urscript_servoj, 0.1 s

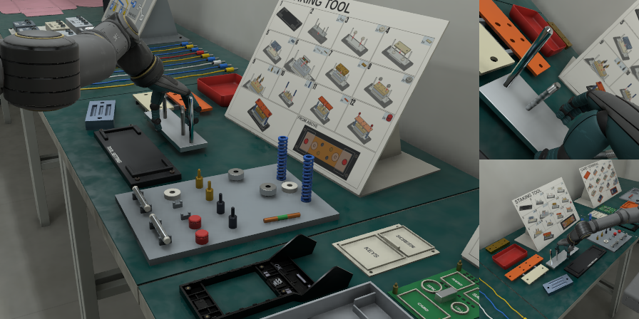R joints 46 92 84 110 -128 70 71, 535 118 25, 0 1 -100, 100 3 0, 50, tips 13 8 104, 17 70 105, 3 71 105. Torso joints 531. Base. Camera 176 -867 434, 41 81 -42, 89 -45 1
servoj([0.8026, 1.6071, 1.4729, 1.9217, -2.2396, 1.2218, 1.2326])
rq_move(98)
set_thumb([0.013, 0.008, 0.104])
set_index([0.017, 0.070, 0.105])
set_middle([0.003, 0.071, 0.105])
set_torso([0.531])
set_base([0.000, 0.000, 0.0000])

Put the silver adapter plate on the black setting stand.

servoj([0.9392, 1.5642, 1.5079, 2.1061, -2.2123, 1.2700, 1.2654])
rq_move(145)
set_thumb([0.016, 0.044, 0.094])
set_index([0.017, 0.046, 0.100])
set_middle([0.003, 0.055, 0.102])
